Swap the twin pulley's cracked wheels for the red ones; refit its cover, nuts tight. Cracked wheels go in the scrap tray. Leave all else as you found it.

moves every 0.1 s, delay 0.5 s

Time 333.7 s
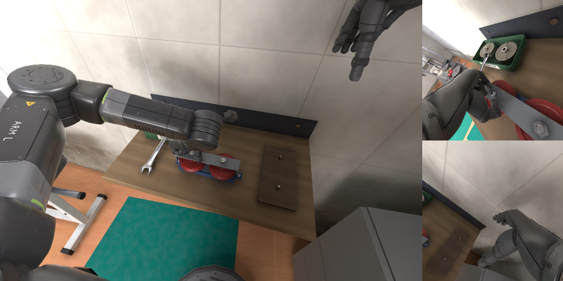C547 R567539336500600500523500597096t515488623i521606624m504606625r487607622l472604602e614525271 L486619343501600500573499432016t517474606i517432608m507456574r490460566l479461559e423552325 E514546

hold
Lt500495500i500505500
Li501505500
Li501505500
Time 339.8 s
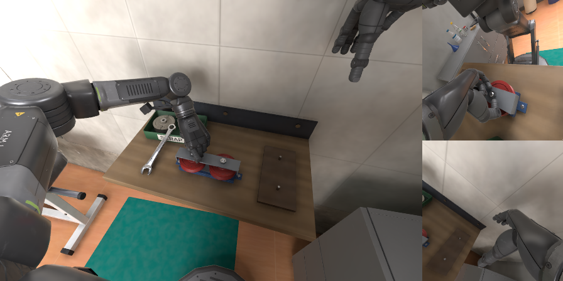C547 R567539336500600500523500597096t515488623i521606624m504606625r487607622l472604602e614524271 L487620344500600500450500586015t517474607i517432608m506456574r490460564l479461559e416557322 E514546

L464492514500481500500
L454498518500476500500e471495484
L450502519500473500500e469497481
L452502518500474500500e472496480
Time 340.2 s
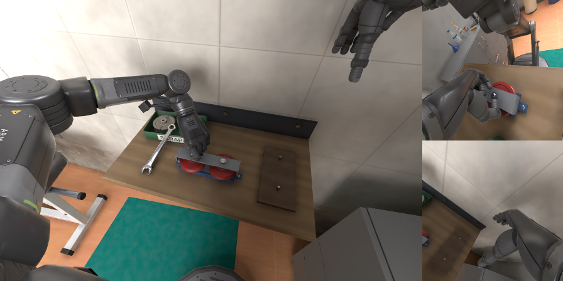C547 R567539336500600500523500597096t515488623i521606624m504606625r487607622l472604602e614524271 L487617344500600500449500586016t517474607i517432608m506456574r490460566l479461559e415555322 E514546

L454503518500475500500
L462507515500479500500
L474517510500486500500
L487522505500493500500
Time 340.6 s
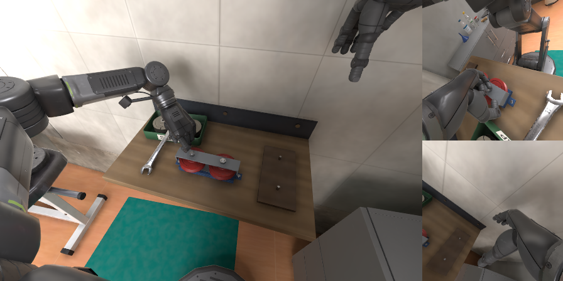C547 R567539336500600500523500597096t515488623i521606624m504606625r487607622l472604602e614524271 L475613348500600500431500572016t517474607i517432608m506456574r490460566l479461559e403553316 E514546

L495522502
L498517501
hold
hold
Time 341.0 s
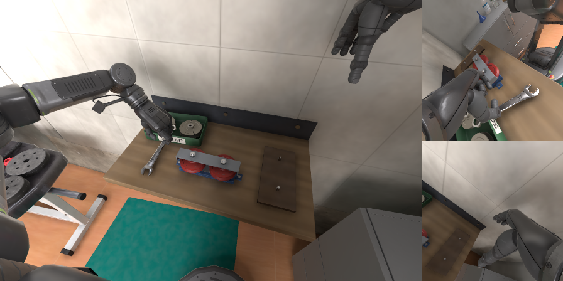C547 R567539336500600500523500597096t515488623i521606624m504606625r487607622l472604602e614525271 L458615355500600500411500545016t517474607i517432608m506456574r490460566l479461559e393554308 E514546

hold
hold
hold
hold
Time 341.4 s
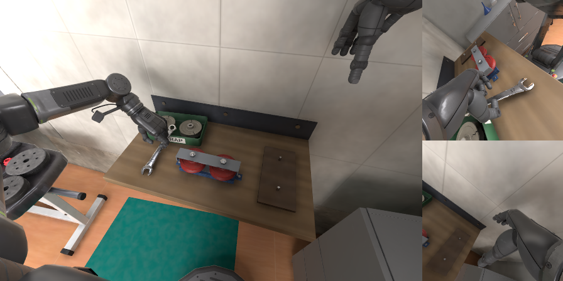C547 R567539336500600500523500597096t515488623i521606624m504606625r487607622l472604602e614525271 L455622356500600500408500539016t517474607i517432608m506456574r490460566l479461559e392557307 E514546

hold
L500502500
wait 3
L498503500503500499500
L498505499506500499500
L498506498509500498500
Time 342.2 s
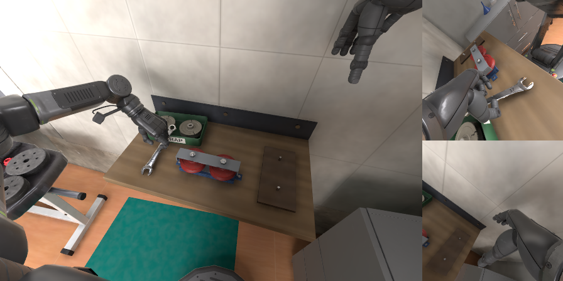C547 R567539336500600500523500597096t515488623i521606624m504606625r487607622l472604602e614525271 L455623357500600500408500539016t517474607i517432608m506456574r490460566l479461559e392558307 E514546

L498507498510500498500
L498507498510500498500
L498507498510500498500
L498507498510500498500e493496493
